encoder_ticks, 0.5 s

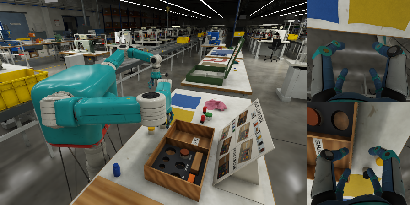R joints 92 25 -78 93 93 -84 -34, 411 0 140, 0 1 -100, -49 87 1, 60, tips 0 -37 123, 37 0 123, 0 37 123, -37 0 123. L joints 66 102 -67 116 -78 82 -32, 361 461 181, 0 1 -100, 47 -88 -2, 80, tips 0 47 123, 46 0 123, 0 -47 123, -46 0 123. Torso joints 446. Base. Camera 380 -735 616, -3 90 -43, 100 3 -1
3099,2335,1158,3104,3106,1088,1665,60,0,-37,123,37,0,123,0,37,123,-37,0,123,2804,3210,1290,3372,1157,2976,1686,80,0,47,123,46,0,123,0,-47,123,-46,0,123,446,0,0,2048

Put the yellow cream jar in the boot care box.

3138,2191,1162,3083,3103,1089,1730,60,0,-36,123,36,0,123,0,36,123,-36,0,123,2806,3210,1289,3373,1157,2975,1687,80,0,47,123,47,0,123,0,-47,123,-47,0,123,446,0,0,2048
